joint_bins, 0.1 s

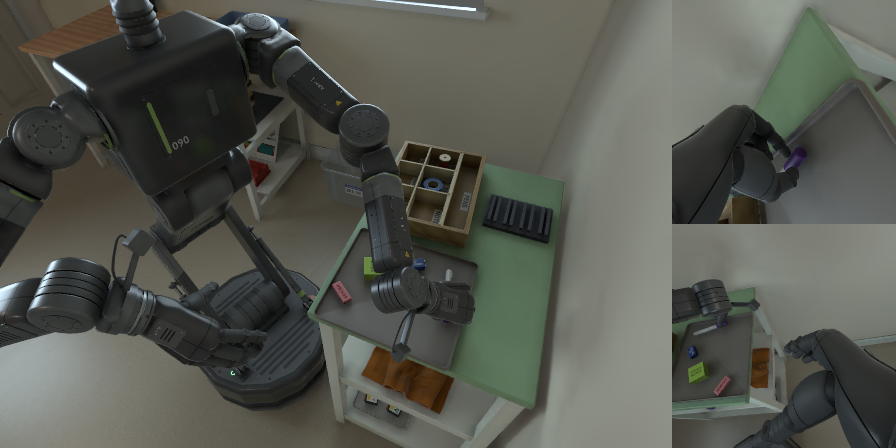R joints 33 64 -26 125 -99 65 -114, 396 -182 1030, -18 69 -70, 97 -1 -26, 96, tips 15 -12 123, 21 106 124, 4 106 125, -13 107 122, -28 104 102. L joints 76 0 -106 41 47 -85 72, 603 156 827, -25 44 -86, -87 -48 0, 5, tips 15 -31 123, 16 -60 124, 7 -44 73, -10 -40 65, -21 -39 59. Torso joints 328. Base. Camera 739 -277 1565, -48 46 -74, 73 68 -5

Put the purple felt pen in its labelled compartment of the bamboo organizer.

128 128 128 128 128 128 128 255 128 128 128 128 128 128 128 128 128 128 128 128 128 128 128 128 127 128 127 128 129 128 23 127 131 129 127 123 129 128 128 128 128 129 129 128 128 128 128 128 128 128
